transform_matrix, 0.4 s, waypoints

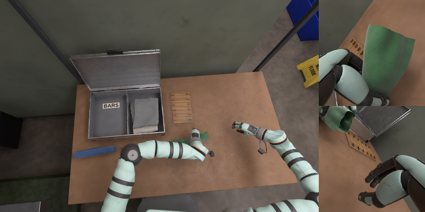R 493 -416 911, 23 26 -94, 63 70 34, 19, tips 13 23 105, 18 55 105, 4 55 106. L 471 -180 893, 0 0 -100, -99 16 0, 13, tips 12 -7 104, 17 -32 94, 4 -33 96. Base. Camera 304 27 1891, 34 -3 -94, -9 -100 0
right matrix: -0.743 0.629 0.230 0.493 0.670 0.697 0.255 -0.416 0.000 0.344 -0.939 0.911; gripper: 0.019; thumb: 0.013 0.023 0.105; index: 0.018 0.055 0.105; middle: 0.004 0.055 0.106
left matrix: -0.160 -0.987 0.003 0.471 -0.987 0.160 0.002 -0.180 -0.003 -0.003 -1.000 0.893; gripper: 0.013; thumb: 0.012 -0.007 0.104; index: 0.017 -0.032 0.094; middle: 0.004 -0.033 0.096
base: 0.000 0.000 0.000

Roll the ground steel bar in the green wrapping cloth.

right matrix: -0.743 0.629 0.231 0.493 0.670 0.697 0.255 -0.416 0.000 0.344 -0.939 0.911; gripper: 0.020; thumb: 0.012 0.023 0.105; index: 0.018 0.056 0.106; middle: 0.004 0.056 0.106
left matrix: -0.160 -0.987 0.001 0.470 -0.987 0.160 0.004 -0.180 -0.004 -0.001 -1.000 0.895; gripper: 0.000; thumb: 0.011 -0.014 0.104; index: 0.017 -0.030 0.092; middle: 0.003 -0.025 0.088
